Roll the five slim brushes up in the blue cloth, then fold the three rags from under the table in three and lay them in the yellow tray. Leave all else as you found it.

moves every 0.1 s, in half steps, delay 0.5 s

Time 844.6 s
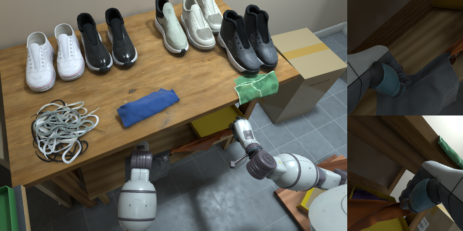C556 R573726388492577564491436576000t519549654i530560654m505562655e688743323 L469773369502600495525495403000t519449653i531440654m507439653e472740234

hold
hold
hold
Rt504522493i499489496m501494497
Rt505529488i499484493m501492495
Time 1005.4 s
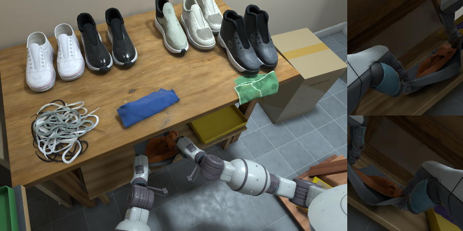C556 R511761378476590537452456576000t522546655i531564655m506562653e647755318 L467761357492590543517544412000t522450654i530430655m506434655e460727197

R501520498480500487500 L503520497477500494500
R499518496480500487500 L501518498475500495500
R499516498481500487500 L500516500476500497500
R499514498484500490500 L502514499482500497500
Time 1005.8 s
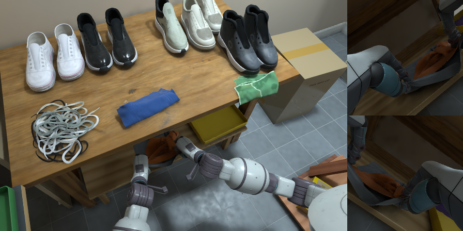C556 R512764377481594530450465579000t522546655i531564655m506562653e645754320 L467764357493594535517535408000t522450654i530430655m506434655e457724201

R500510500489500493500 L502510499489500497500
R500504500494500495500 L502504499493500498500
R500500500 L500500500
hold
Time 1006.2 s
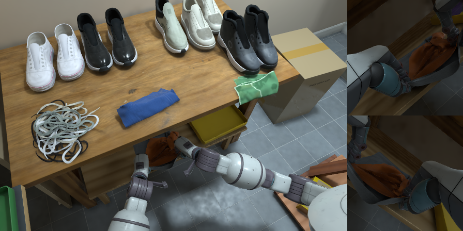C556 R512768376489598516447481583000t522546655i531564655m506562653e640753323 L468768355497598518518518403000t522450654i530431655m506434655e454722208

hold
hold
R501500498505500503500
R503500497511500507500
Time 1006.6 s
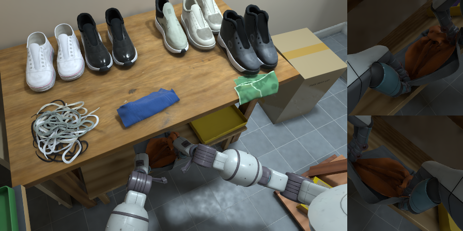C556 R512770375494599509447489584000t522546655i531564655m506562653e638752324 L469770355498599511519511402000t522450654i530431655m506434655e454722210

R505502494519500513500
R504502493524500516500e542514479
R506504492526500517500
R504502493526500517500
R504504493524500516500
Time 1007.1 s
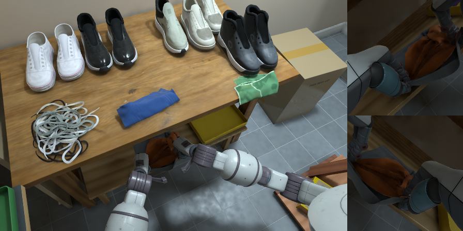C556 R512770375493599512447486584000t522546655i531564655m506562653e640753322 L468770355498599510519511402000t522450654i530431655m506434655e454722210

R504504493524500518500
R506506492526500517500
R506506492526500517500
R504504493526500517500e527512465
